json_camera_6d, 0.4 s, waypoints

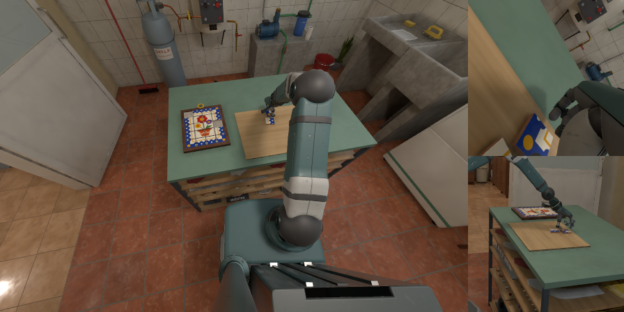R 221 -275 963, 24 43 87, -24 -84 49, 32, tips 16 14 109, 15 80 110, 6 43 74. Base. Camera 723, 0 -50 -87
{"arm": {"position": [0.221, -0.275, 0.963], "rotation": [-0.940, 0.327, 0.099, -0.241, -0.839, 0.487], "gripper": 0.032, "thumb": [0.016, 0.014, 0.109], "index": [0.015, 0.080, 0.110], "middle": [0.006, 0.043, 0.074]}, "base": [0.000, 0.000, 0.000]}

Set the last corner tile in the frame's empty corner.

{"arm": {"position": [0.224, -0.267, 0.978], "rotation": [-0.939, 0.330, 0.098, -0.244, -0.839, 0.486], "gripper": 0.032, "thumb": [0.015, 0.014, 0.108], "index": [0.015, 0.079, 0.109], "middle": [0.006, 0.043, 0.074]}, "base": [0.000, 0.000, 0.000]}
